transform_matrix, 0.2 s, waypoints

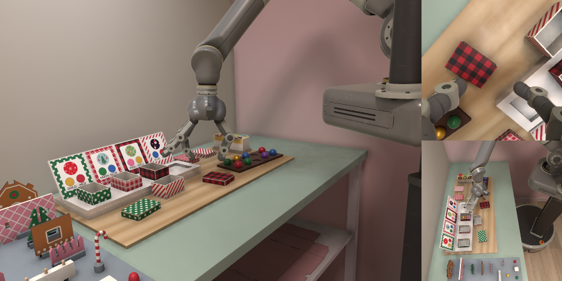R 439 362 92, -3 9 -100, 28 96 8, 67, tips 0 -48 176, 30 119 162, 0 42 178, -30 120 161. Base. Camera -497 637 371, 93 -29 -24, -31 -95 -5
matrix: -0.961 0.275 -0.025 0.439 0.272 0.958 0.092 0.362 0.050 0.082 -0.995 0.092; gripper: 0.067; thumb: 0.000 -0.048 0.176; index: 0.030 0.119 0.162; middle: 0.000 0.042 0.178; ring: -0.030 0.120 0.161
base: 0.000 0.000 0.000

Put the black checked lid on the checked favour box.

matrix: -0.998 -0.053 -0.036 0.429 -0.054 0.997 0.048 0.349 0.033 0.050 -0.998 0.086; thumb: 0.000 -0.046 0.176; index: 0.030 0.125 0.157; middle: 0.000 0.044 0.178; ring: -0.030 0.125 0.156
